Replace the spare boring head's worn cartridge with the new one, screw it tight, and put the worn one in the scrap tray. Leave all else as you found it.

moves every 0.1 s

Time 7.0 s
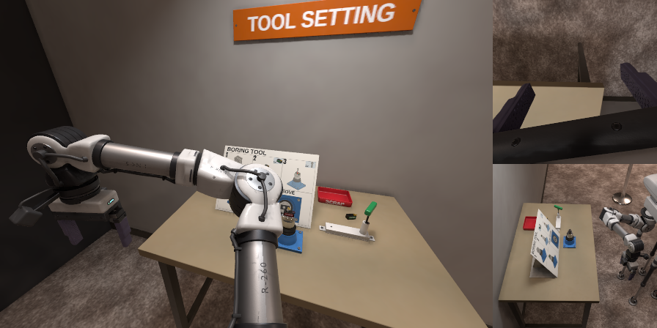C525 R414591328500600500400500503110e502554327

hold
R500498500
R500491500e500491500
R500483500e500482500
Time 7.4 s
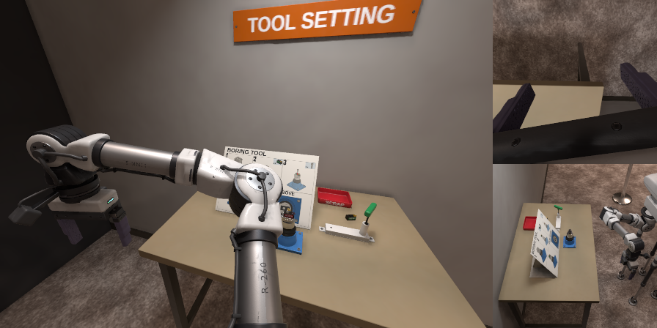C525 R414591328500600500400500503110e502555327

R500477500e500477500
R500474500e499476499
R500474500e499477499
R500479500e500480500
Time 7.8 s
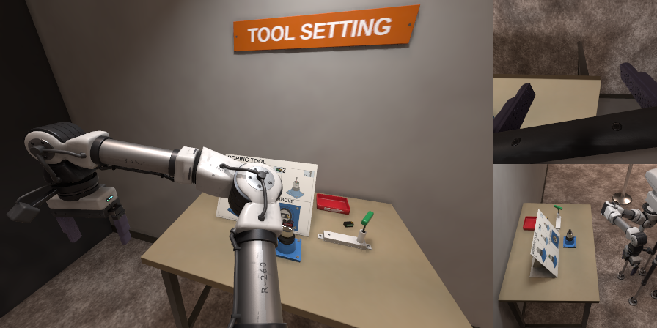C525 R414589328500600500400500503110e501554326

R500480500e500480500
R500481500e500481500
R500482500e500482500
R500485500e501483501
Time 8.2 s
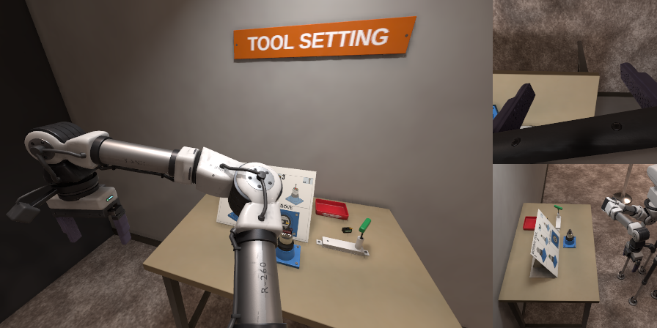C525 R414589328500600500400500503110e501554326

R500491500e501487502
hold
hold
hold
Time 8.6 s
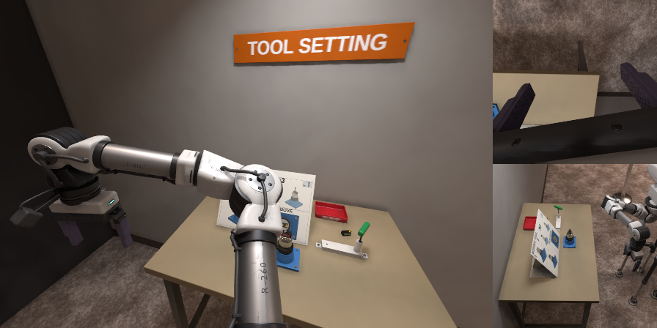C525 R414592328500600500400500503110e502554327

R500499500
hold
B504498500
B513492500
B525484500
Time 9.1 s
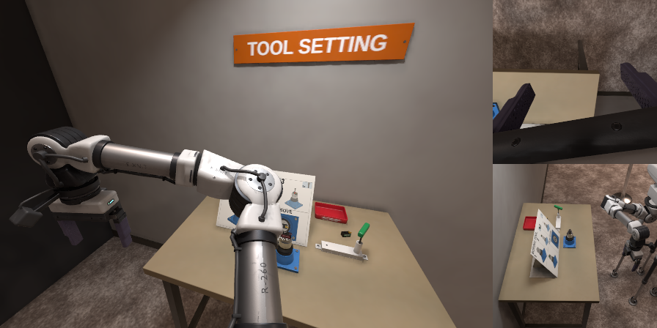C525 R414591328501600500400501503110e502554328

B536477500
B544472501
B549469501
B550469501
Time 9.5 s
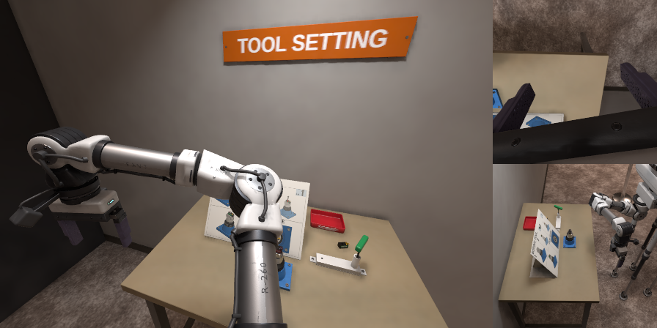C525 R414591328500600500400500503110e502554327

B548470500
B542473500
B533479500
B522486500
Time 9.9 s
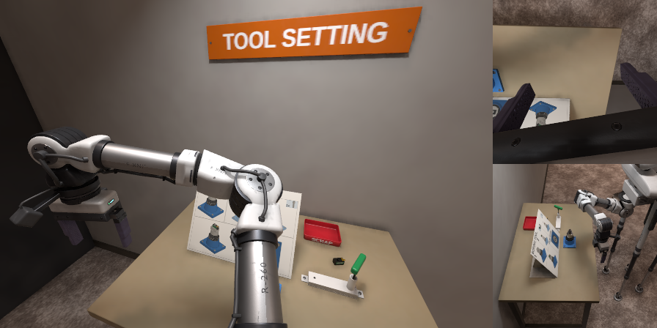C525 R414591328500600499400500503110e501554326

B510494500
hold
hold
R500495499 B501500500
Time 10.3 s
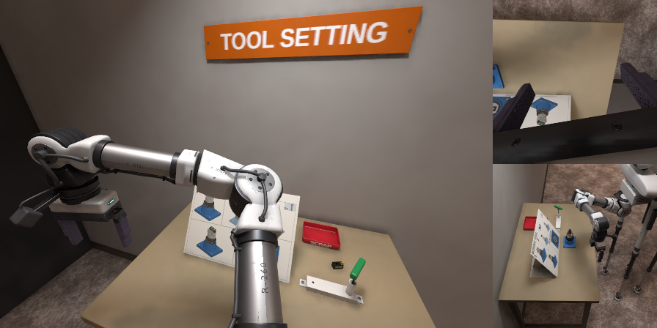C525 R414591328500600500400500503110e502554327

R502492501500501500460
R505491502500503500460
R511491501500507500460
R523494501500516500460
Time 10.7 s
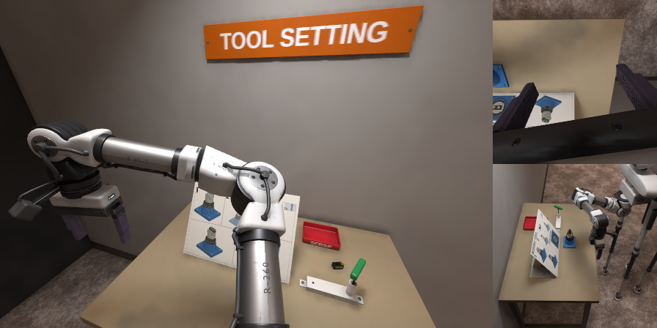C525 R416588328500600500400500509093e504552326

R535498504500524500460
R547500506500531500465
R554500506500536500500
R556499506500538500500
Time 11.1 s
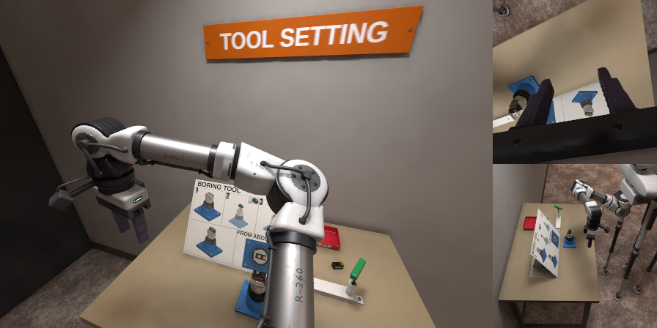C525 R435587331500600500414500551050e523549321

R557500506499538500500e550505482
R557500506499538500500e549508480
R557500506499538499500e547502473
R557499506500538499500
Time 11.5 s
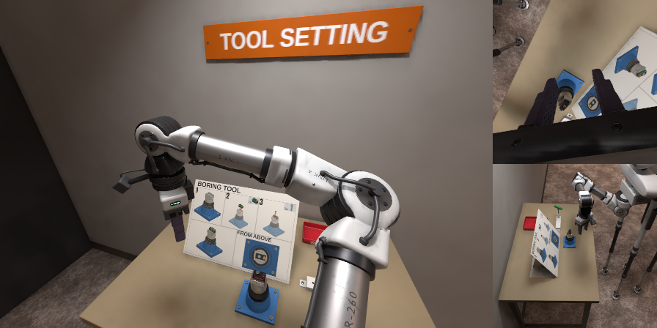C525 R460587333500600500456500590044e545550311

R557500506500538499500
R557500506500538500500
R557500506500539500500
R557500506499539499500
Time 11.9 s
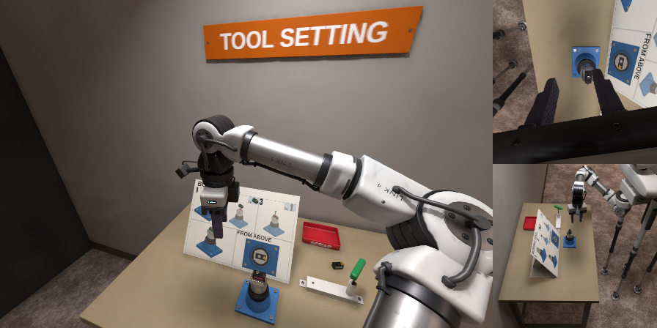C525 R485587336500600500513500599044e562549294

R557500506499538499500
R557500506500538500500e522501463
R557500506500538500500e521510470
R557500506500538499500e517508472
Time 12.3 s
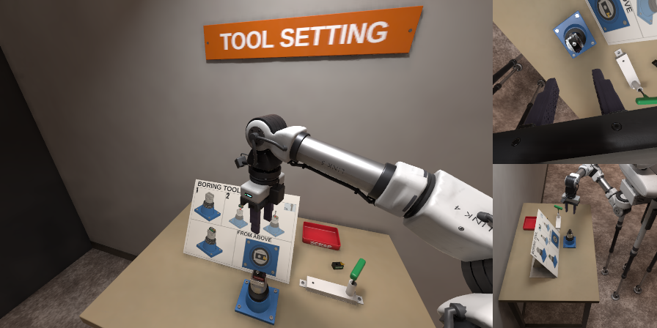C525 R510587339499600499566501575044e573550278

R557500506500538499500
R557500506500538499500
R557500506500538499500
R557500506500538500500e509509483
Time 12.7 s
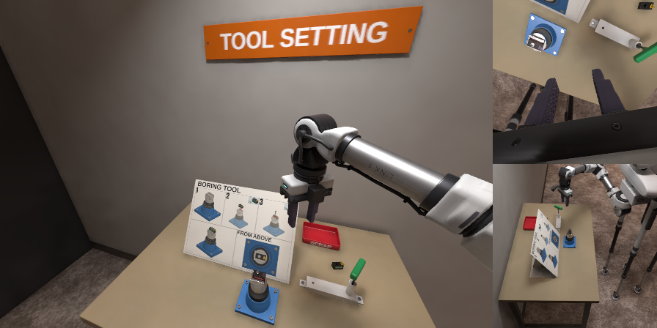C525 R535587342500600499596500527044e577550266

R557502506500538500500e509512487
R557508506500538499500
R557514506500538499500
R555523506501537499500
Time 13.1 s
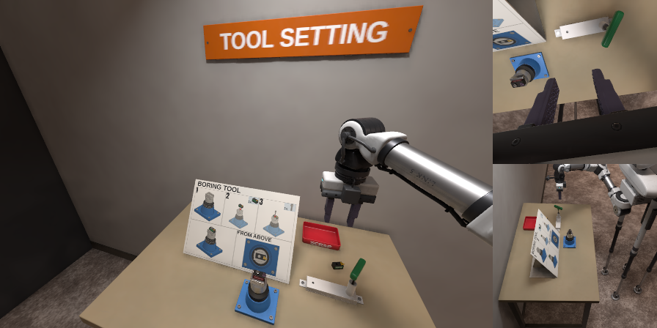C525 R559590345499600499595500469044e580553260

R553532506501535499500
R544538505500529500500
R534539504500522500500
R520534502500514499500
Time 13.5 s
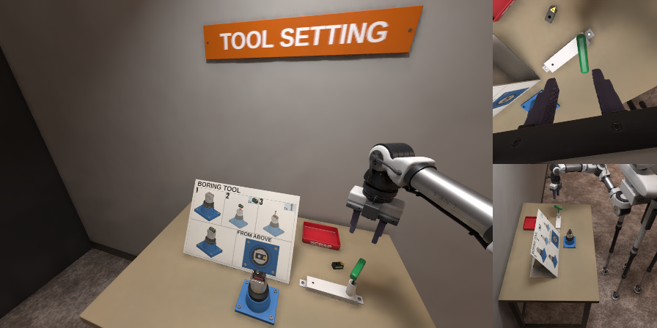C525 R579605348499600499572500431044e583559258

R509527501500507499500
R503518501
R501510501
R500505500
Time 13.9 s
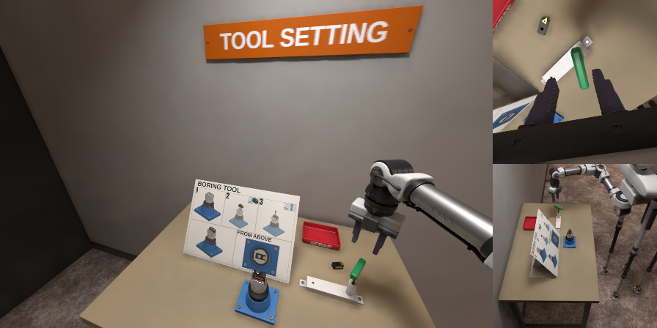C525 R581614348500600499568500426044e584562258

hold
hold
hold
hold
R498501497
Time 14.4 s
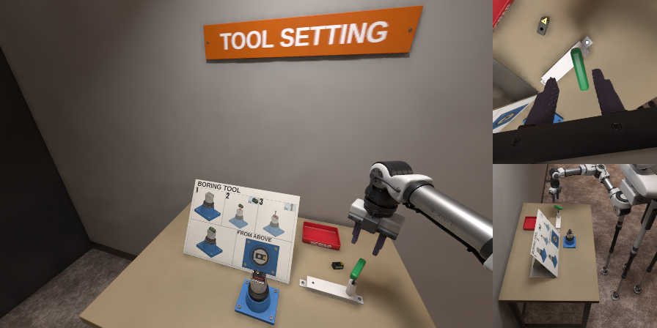C525 R581615348500600499568500427044e584562258

R495501494
R493503491501499500500
R493508489
R496516492
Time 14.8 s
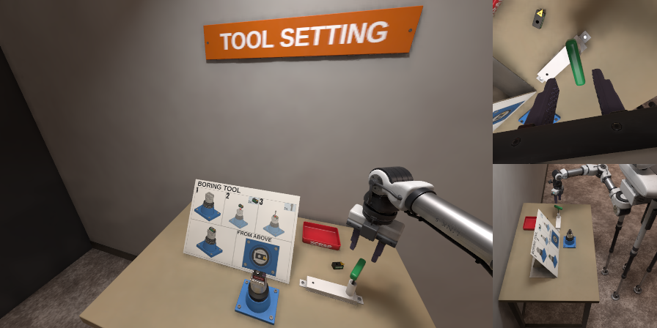C525 R579617344500600500569500427044e585563254

R498522497
R500529499
R500535500
R500537500
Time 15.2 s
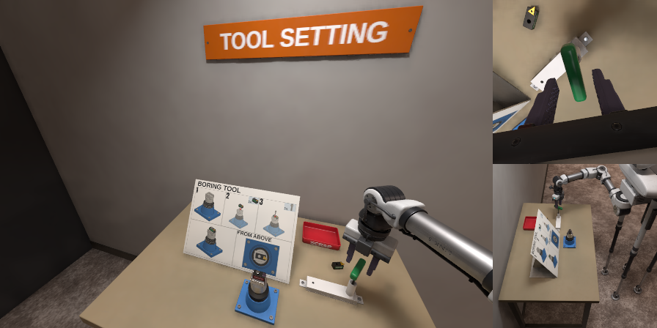C525 R578631343500600500569500427044e586568253

R500535500
R500531500
R500525500
R500517500
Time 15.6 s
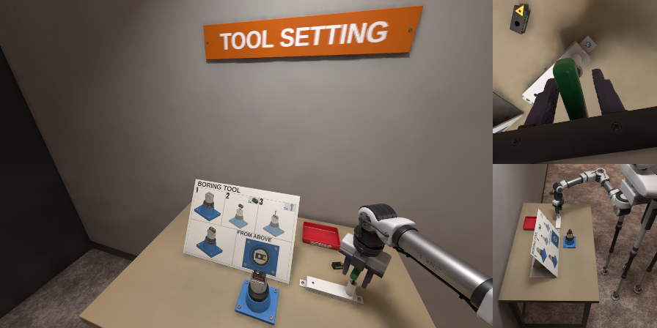C525 R578643343500600500569500427044e588574254

R500510500
R500504500
hold
R500500500500500500460
R500500500499500500460
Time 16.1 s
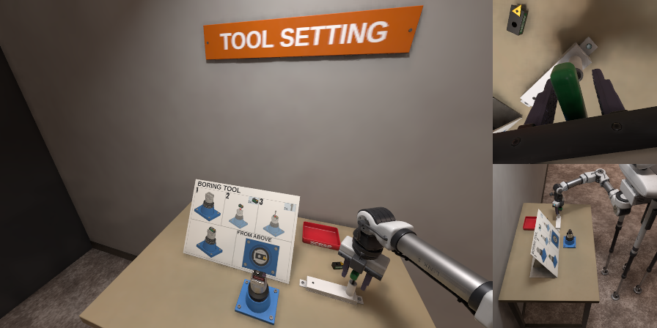C525 R578645343500600500569501427044e588575254

R500500500499500500460
hold
R500500500500500500463
hold
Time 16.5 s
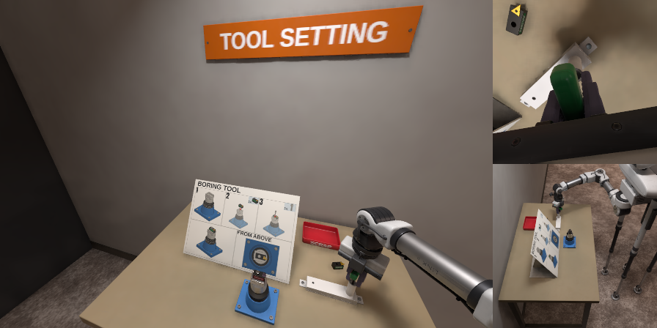C525 R578645343500600500569500427018e588575254

hold
hold
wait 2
R500493500
R500483500
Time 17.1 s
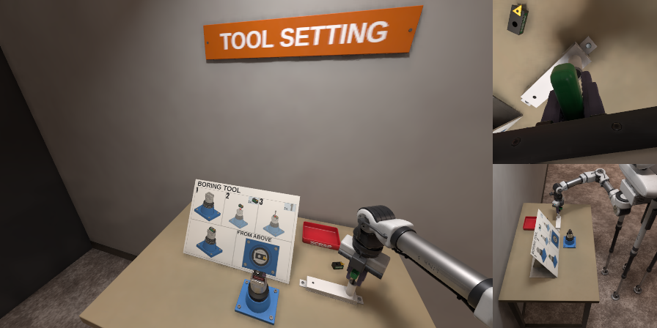C525 R578643343500600499569500427017e588575254

R500469500e498488497
R500458500e497484497
R499452500
R497450500
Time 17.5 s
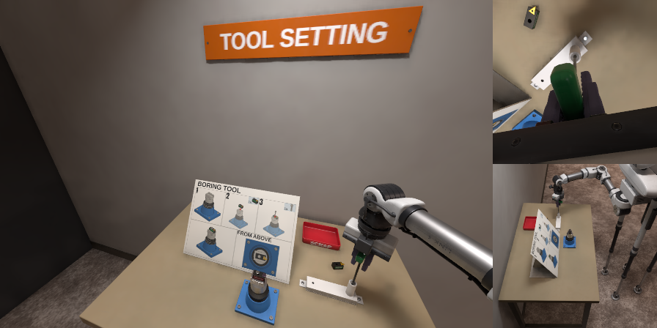C525 R578625343500600500569500427017e586568253

R488449499500500500500
R477450499
R463457498
R451466498e492482506
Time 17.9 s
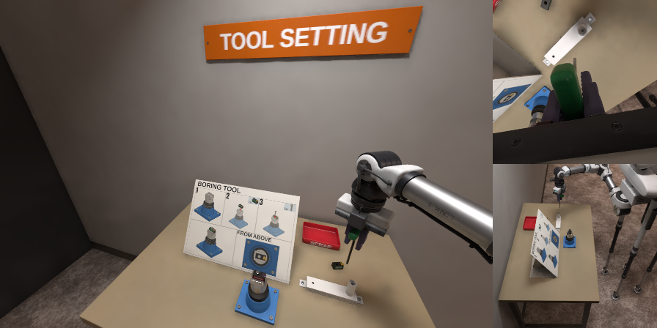C525 R566605343500600500569500427017e583557254

R444479498e498498512
R440491498500500501500e498501516
R440498498e495495517
R440500497e493494520
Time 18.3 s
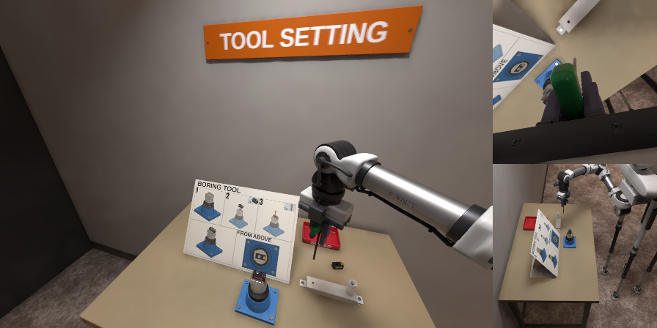C525 R540601341500600500569500427017e581554260

R439500497e495504528
R440500497e493503532
R442500498500501501500e489497532
R445501498e488503536
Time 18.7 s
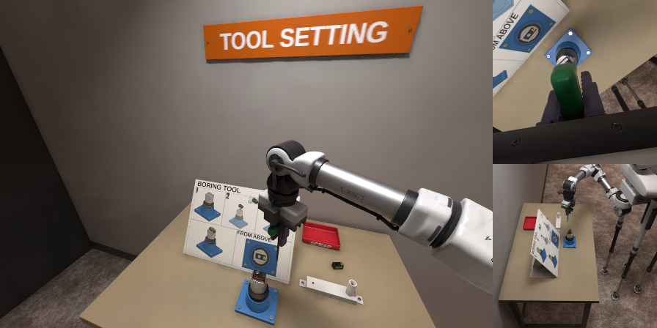C525 R515601339500600500568500427017e577554272

R455501498e490506532
R468502499
R482505499
R492508499
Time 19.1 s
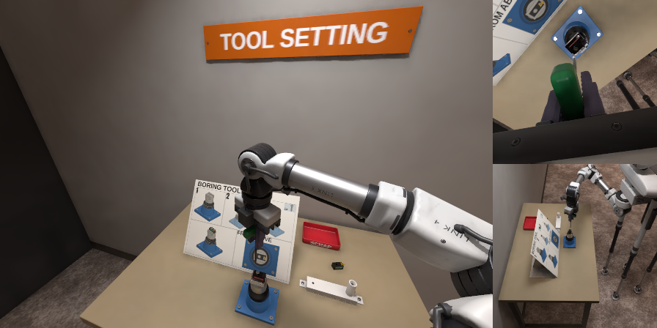C525 R503602338500600500568500427017e573555282

R498508500
R500506501
R501504500
R501502500
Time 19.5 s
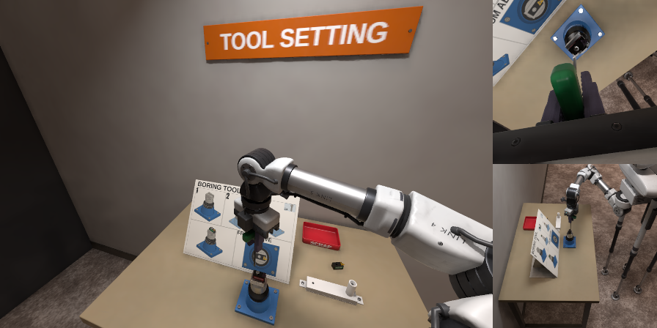C525 R503605339500600500568500427017e573556283

R500501500
hold
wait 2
R503502500500499500500
R506504501500498500500
